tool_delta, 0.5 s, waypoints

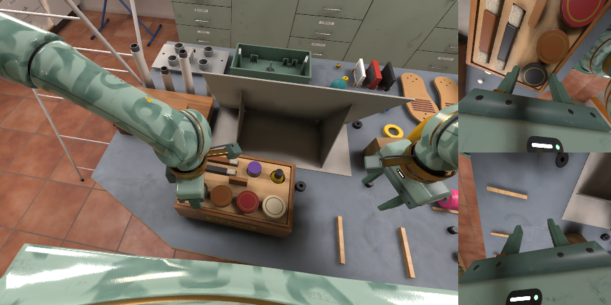R 318 450 170, -1 100 0, -25 0 97, 51. L -74 478 186, -1 100 -1, 6 -1 -100, 60. Base. Head 6 59. Camera 571, 0 86 52, 100 0 0

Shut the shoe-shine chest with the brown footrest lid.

R500500500 L497493463 B500500500
